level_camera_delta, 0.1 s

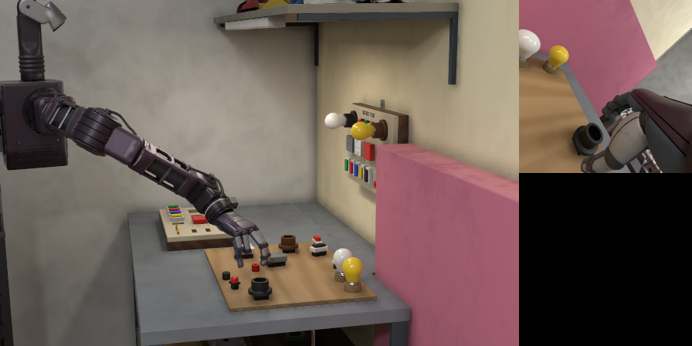R -23 480 1537, 22 96 -18, 69 -28 -67, 64, tips 13 1 105, 20 78 106, 5 77 105, -8 33 55, -18 33 50. Base. Camera 564, 0 18 98, 100 2 0

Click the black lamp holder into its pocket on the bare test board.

R504506490499510502500t500500500i500501500m500500500r500500500l500500500 B500500500
